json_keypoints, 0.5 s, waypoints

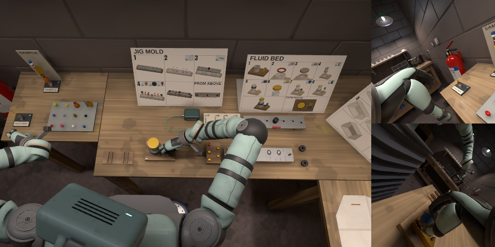R 361 -103 74, -3 22 -98, -20 95 22, 34, tips 13 16 104, 20 63 106, 6 63 105. L 390 474 186, 42 27 -87, -14 -93 -35, 72, tips 13 3 105, 19 -82 106, 5 -82 105. Base. Camera 43 -186 1187, 38 1 -93, 1 -100 0
{"right": {"points": [364.9, -129.1, 190.8, 366.7, -128.6, 67.8, 355.7, -76.9, 79.8], "thumb": [12.9, 15.8, 104.1], "index": [19.9, 62.8, 105.5], "middle": [5.5, 62.6, 105.2]}, "left": {"points": [339.7, 442.3, 290.3, 383.4, 431.5, 169.9, 396.0, 517.0, 202.2], "thumb": [13.0, 3.0, 104.7], "index": [19.4, -82.1, 105.5], "middle": [5.1, -81.6, 105.4]}, "base": [0.0, 0.0, 0.000]}

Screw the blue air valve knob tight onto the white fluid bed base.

{"right": {"points": [374.1, -121.7, 179.0, 368.8, -113.5, 58.4, 352.3, -87.9, 64.8], "thumb": [12.9, 27.7, 104.1], "index": [19.9, 52.1, 105.5], "middle": [5.5, 50.2, 105.2]}, "left": {"points": [338.5, 442.7, 290.0, 382.4, 431.8, 169.7, 395.0, 517.3, 201.9], "thumb": [12.9, 3.0, 104.7], "index": [19.4, -81.9, 105.6], "middle": [5.1, -81.5, 105.4]}, "base": [0.0, -0.1, 0.001]}
